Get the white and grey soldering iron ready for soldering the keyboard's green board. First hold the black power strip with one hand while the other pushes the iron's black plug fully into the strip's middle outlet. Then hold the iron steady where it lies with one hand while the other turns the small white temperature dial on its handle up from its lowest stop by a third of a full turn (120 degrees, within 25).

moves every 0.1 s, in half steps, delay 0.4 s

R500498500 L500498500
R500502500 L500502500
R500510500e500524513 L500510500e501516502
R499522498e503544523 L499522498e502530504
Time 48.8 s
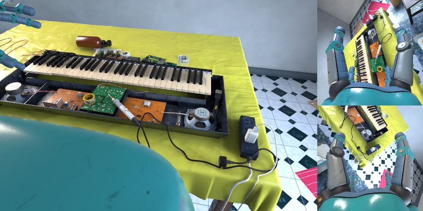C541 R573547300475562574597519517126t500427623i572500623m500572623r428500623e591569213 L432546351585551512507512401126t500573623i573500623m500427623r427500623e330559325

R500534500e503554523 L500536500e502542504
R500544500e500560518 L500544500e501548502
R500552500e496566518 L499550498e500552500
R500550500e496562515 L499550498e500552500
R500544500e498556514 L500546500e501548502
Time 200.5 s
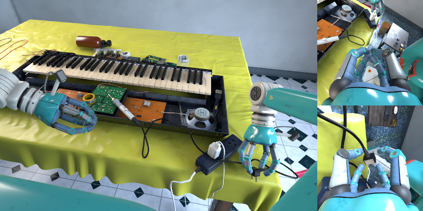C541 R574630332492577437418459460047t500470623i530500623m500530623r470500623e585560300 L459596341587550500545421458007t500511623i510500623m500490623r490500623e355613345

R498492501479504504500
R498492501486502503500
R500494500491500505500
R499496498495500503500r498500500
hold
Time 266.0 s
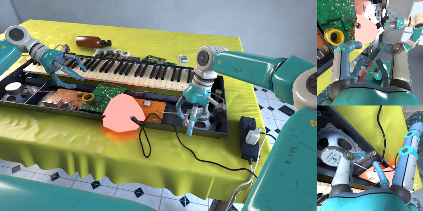C541 R528619372472596494405473515024t500481623i593500612m500518624r404500608e572554311 L434598396583549476553439558050t500532623i532500624m500469624r468500623e355597350

R488524499
R486522498
R487516497
R494510496
hold
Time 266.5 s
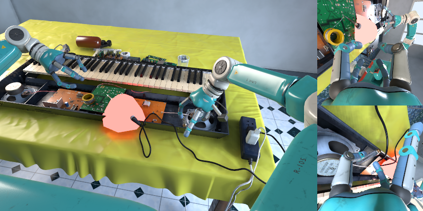C541 R527625374452588498414454523024t500481623i593500612m500518624r404500608e577561310 L434598396583549476553439558050t500532623i532500624m500469624r468500623e355597350

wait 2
R499496498t500505500m500494500
R499494498
Rt500505500m500494499
Rt500505500m500493499
Rt500505500m500494500
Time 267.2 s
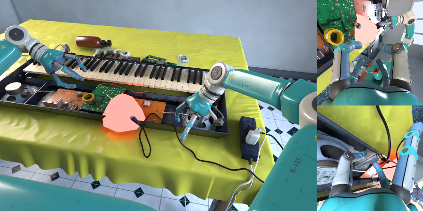C541 R526627374452588498414454523024t500481623i593500612m500518624r404500608e577562310 L434598396583549476553439558050t500532623i532500624m500469624r468500623e355597350

Rt500505500m500495500
Rt500503498i503500497m500495497r501500501
Rt500505496i501500500m500491494r504500504
Ri498500502r505500504
R499496498498496492500t500508497i496500503m500490495r505500504
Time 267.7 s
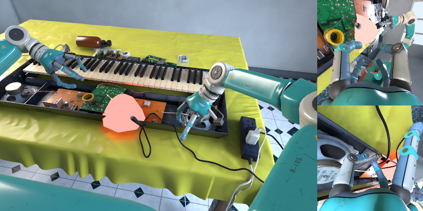C541 R526626374452588498414454523010t500488624i593500612m500511624r404500608e577562310 L434598396583549476553439558050t500532623i532500624m500469624r468500623e355597350

R499492498497490481500t500508497m500491496r505500504
R498490496497486477500i496500503r505500504
R500492496498486474500i496500503r506500504
R501496497498486474500t500504498i496500503m500494498r505500504
R499496498499486476500t500503499i499500501m500497499r503500502
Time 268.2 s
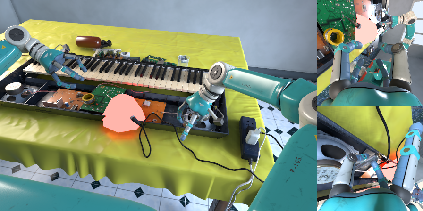C541 R526626374459591495410460520008t500488624i590500614m500510623r409500613e574561312 L434598396583549476553439558050t500532623i532500624m500469624r468500623e355597350

R499496498499486476500i502500498
R499494498501486475500i504500497m500496498r496500497
R499496498500486473500
R498496496500486473500
R499498498501486475500
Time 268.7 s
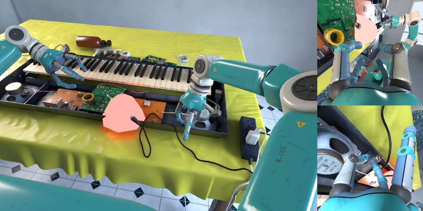C541 R526626373480597490402481509004t500491623i586500617m500508623r414500617e566556316 L434598396583549476553439558050t500532623i532500624m500469624r468500623e355597350

R497498499501486475500
R496498497501488475500e462484513
R496498497501488475500
R498498496503488474500
R498498496503488474500
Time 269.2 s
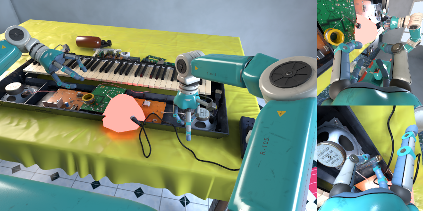C541 R527626373508599489400508495004t500491623i589500615m500508623r411500615e557552320 L434598396583549476553439558050t500532623i532500624m500469624r468500623e355597350

R498498496502488477500
R497500499502490481500
R499500498501494488500
hold
hold
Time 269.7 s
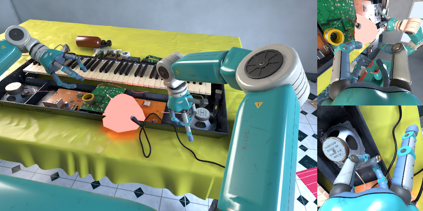C541 R526626373530595492405529485004t500491623i589500615m500508623r411500615e548548323 L434598396583549476553439558050t500532623i532500624m500469624r468500623e355597350

hold
R501496497501496493500
R500496496502490486500
R500496496502488481500
R500498496502488481500
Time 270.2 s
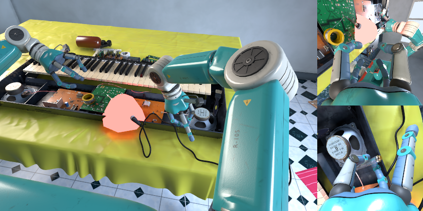C541 R526626373537593494408536482004t500491623i589500615m500508623r411500615e546548324 L434598396583549476553439558050t500532623i532500624m500469624r468500623e355597350

R500498496502488481500
R502498495500488482500
R504500494500488482500
R504502494501490484500m500495497
Rt500504498m500494497
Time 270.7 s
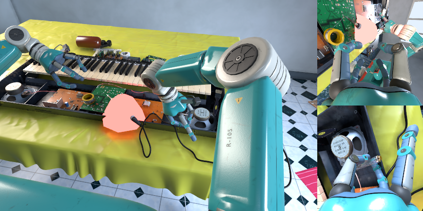C541 R527626373552585500418550474004t500491623i589500615m500508623r411500615e540547324 L434598396583549476553439558050t500532623i532500624m500469624r468500623e355597350

Rt500505498i501500499m500494497r499500499
R505506493498498496500t500505497i500500499m500494496r501500500
Rt500504498i499500500m500495498
R504504494499500498500t500501501i509500493m500504502r491500493
R503500496499506503500t500502501
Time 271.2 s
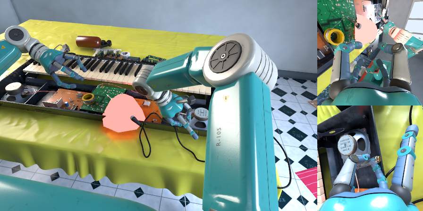C541 R527625373560580503424558470000t500493622i589500615m500504621r411500615e537546325 L433598396583549476553439558050t500532623i532500624m500469624r468500623e355597350

R500496500501514506500t500503501
R498496501503516510500t500505500
R498498501503518510500t500505500
R499498498502516508500t500506499
R499496498t500503498i501500499m500495498
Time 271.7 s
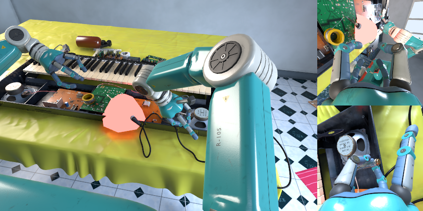C541 R527625372558582500421556473000t500494623i593500611m500506623r407500611e537547325 L434598396583549476553439558050t500532623i532500624m500469624r468500623e355597350

Rt500506496i499500501m500489495r502500501
R499498498500502500500i496500503r504500504
R499498498502506504500t500505497i495500504m500491496r505500504
R499498498501512506500t500503498m500494497
R501498497501516506500i496500503
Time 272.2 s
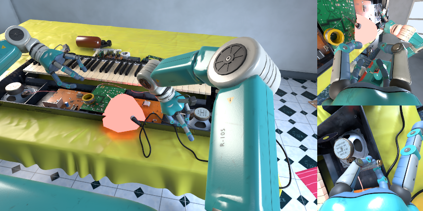C541 R527625373553585495416551482000t500498623i595500610m500508623r405500610e539547325 L434598396583549476553439558050t500532623i532500624m500469624r468500623e355597350

R499500498501516506500r501500501
R499500498502516508500i498500501r501500501
R499500498502518508500
R499498498502518508500i499500501r499500499
R498498496502516508500t500505497i498500501m500493496r499500499
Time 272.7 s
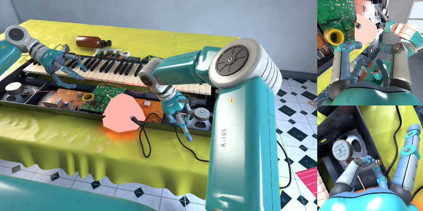C541 R526625372549587491413548491000t500497623i589500614m500507623r410500614e540549325 L434598396583549476553439558050t500532623i532500624m500469624r468500623e355597350

R501498497501514506500i497500502
R501500497501512506500i499500501r499500499
R499504498502508504500i498500501
R498504496i499500500
R498504496i501500499
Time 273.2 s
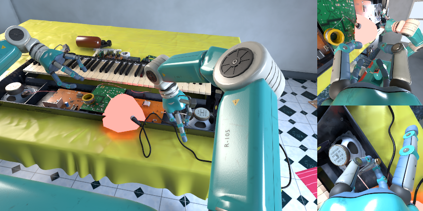C541 R526626372540590485409541506000t500497623i586500616m500507623r412500615e542550325 L434598396583549476553439558050t500532623i532500624m500469624r468500623e355597350

R500504496i499500500
R500504496r497500498
R499502498i497500502m500493496
Rt500506497m500492496r498500499
Ri498500502m500491495
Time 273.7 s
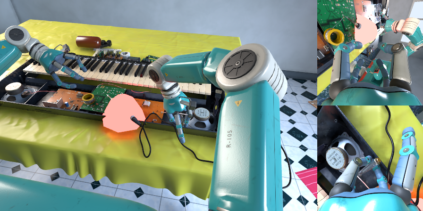C541 R526628372537591484409539510000t500497623i585500617m500506623r414500617e543551326 L434598396583549476553439558050t500532623i532500624m500469624r468500623e355597350

Ri497500502r501500501
Ri498500501
Ri499500500m500492496
Rt500501498i505500497m500496497r498500498
Rt500493499i511500493m500504499r494500495
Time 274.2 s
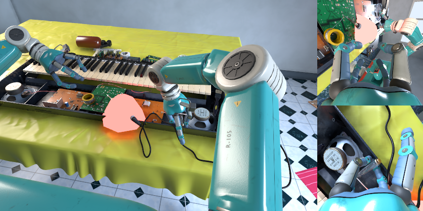C541 R526629371537591484409539510000t500497623i581500619m500506623r412500615e543551326 L434598396583549476553439558050t500532623i532500624m500469624r468500623e355597350

Rt500489500i513500491m500508500
Rm500507501
Ri507500494
hold
hold
Rt500495500m500506500
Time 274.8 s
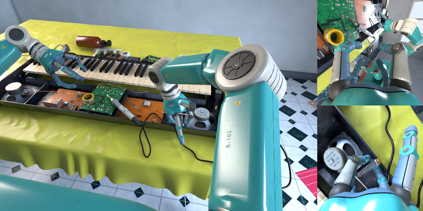C541 R526629372537591484409539510008t500490623i591500613m500510622r411500615e543551326 L434598396583549476553439558050t500532623i532500624m500469624r468500623e355597350

R501494502t500490500m500510500
R500494504
hold
hold
hold
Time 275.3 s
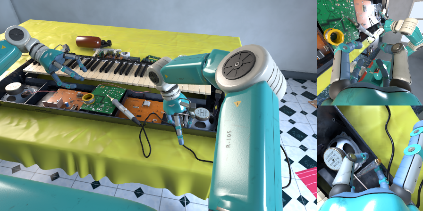C541 R526628372537591484409539510022t500482623i596500608m500517623r410500614e543551326 L434598396583549476553439558050t500532623i532500624m500469624r468500623e355597350

R499496498m500501500
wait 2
R496490500
R493484504
R489478505
R488474506
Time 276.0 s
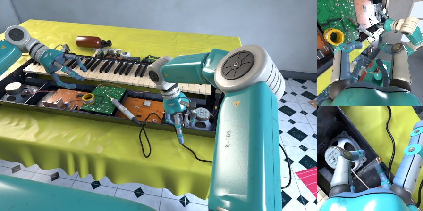C541 R526628372537591484409539510034t500476623i596500608m500524623r410500614e543551326 L434598396583549476553439558050t500532623i532500624m500469624r468500623e355597350

R487470505
R487468502
R494458501
R501446497501500502500
R507440487505500509500
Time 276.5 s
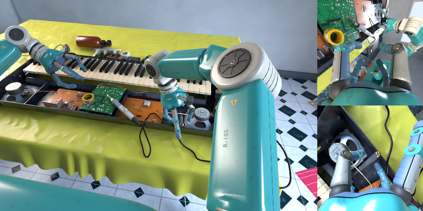C541 R523623374537591484409539510034t500476623i596500608m500524623r410500614e540550326 L434598396583549476553439558050t500532623i532500624m500469624r468500623e355597350

R512442480509500518500
R515452477514498524500
R516464474515498526500
R515470472516498528500
R515470472517496529500
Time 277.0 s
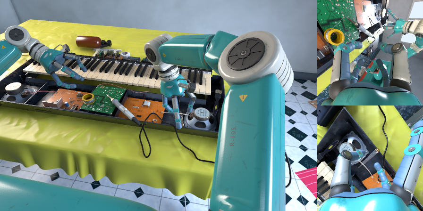C541 R524608371529595489405530511034t500476623i596500608m500524623r410500614e545542320 L434598396583549476553439558050t500532623i532500624m500469624r468500623e355597350

R515468472517496529500
R513468473516498528500
R514470475516498528500
R516470474516498528500
R514472475515498526500
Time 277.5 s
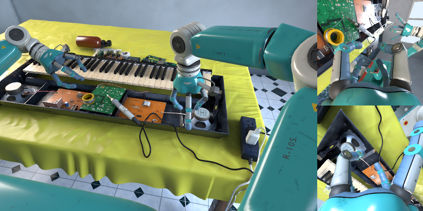C541 R527600365502600506401502511034t500476623i596500608m500524623r410500614e565537306 L434598396583549475553439558050t500532623i532500624m500469624r468500623e355597350

R512474476515498526500
R512476478514498522500
R509480482511498517500
R504488491505498511500
hold
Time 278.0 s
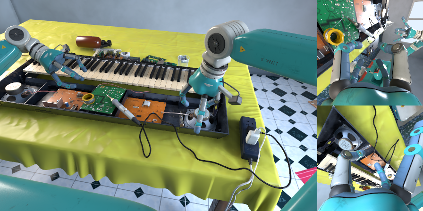C541 R530594359480596519403478507034t500476623i596500608m500524623r410500614e581540289 L434598396583549475553439558050t500532623i532500624m500469624r468500623e355597350

hold
hold
hold
hold
hold
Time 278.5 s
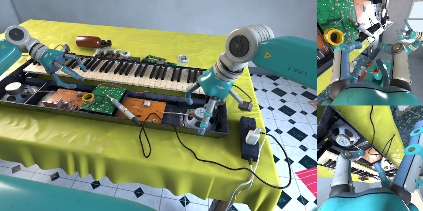C541 R531591357471593524405469505034t500476623i596500608m500524623r410500614e585542284 L434598396583549475553439558050t500532623i532500624m500469624r468500623e355597350

R501496497
hold
hold
hold
hold
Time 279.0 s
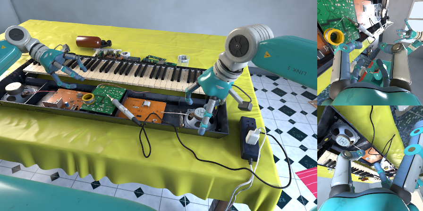C541 R531591357471593524405469505034t500476623i596500608m500524623r410500614e585542284 L434598396583549476553439558050t500532623i532500624m500469624r468500623e355597350

hold
hold
hold
hold
hold
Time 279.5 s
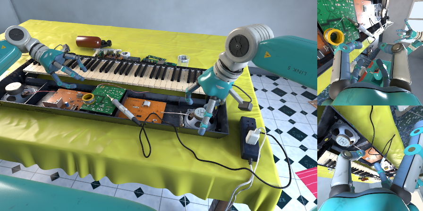C541 R531591357471593524405469505034t500476623i596500608m500524623r410500614e585542284 L434598396583549476553439558050t500532623i532500624m500469624r468500623e355597350

done
